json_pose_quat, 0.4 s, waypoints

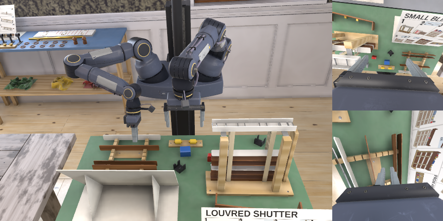R 452 -198 121, 37 0 -93, 93 0 37, 14. L 635 42 358, 0 0 -100, 0 -100 0, 110. Base. Camera 1456 75 1019, -80 -9 -59, -7 100 -7
{"right": {"position": [0.452, -0.198, 0.121], "rotation": [0.131, 0.696, 0.694, 0.132], "gripper": 0.014}, "left": {"position": [0.635, 0.042, 0.358], "rotation": [0.001, -1.000, 0.000, 0.001], "gripper": 0.110}, "base": [0.000, 0.000, 0.000]}

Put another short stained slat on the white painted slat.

{"right": {"position": [0.418, -0.357, 0.084], "rotation": [0.003, 0.709, 0.706, 0.004]}, "left": {"rotation": [0.000, -1.000, 0.000, 0.001]}}
